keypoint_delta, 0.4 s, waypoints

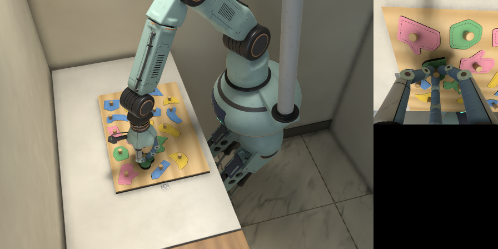R -138 1061 822, 0 100 0, 22 0 97, 8, tips 0 -12 146, 12 7 146, -10 5 146. Base. Camera 1103, 0 74 67, 100 0 0

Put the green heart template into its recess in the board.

R500507499501500508499500491t500510495i486494492m512492493
